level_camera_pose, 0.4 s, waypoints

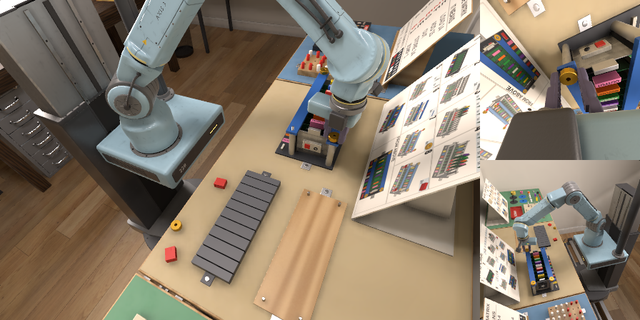R 175 456 434, 0 100 -1, -76 1 64, 24. Base. Camera 567, -9 76 65, 99 11 0
R544614358500600499424501564024 B500500500

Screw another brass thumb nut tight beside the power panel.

R541613357500600498508501600000
